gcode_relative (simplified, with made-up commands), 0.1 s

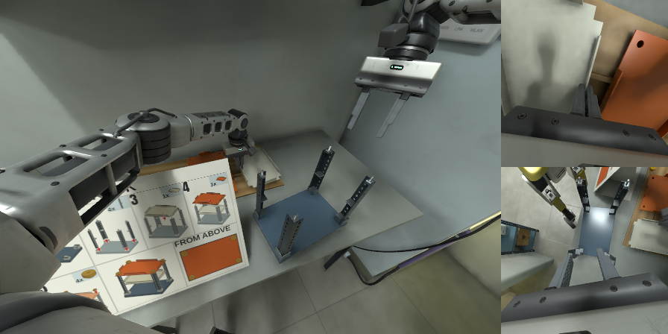R 477 -145 326, -36 15 -92, 49 87 -5, 44. L 594 178 33, 0 0 -100, -59 80 0, 2. Base. Camera 120 19 509, 70 17 -69, 23 -97 0

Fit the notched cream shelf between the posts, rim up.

T2 G91 G1 X0.0 Y0.0 Z5.0 A0.0 B0.0 C0.0 S0.4
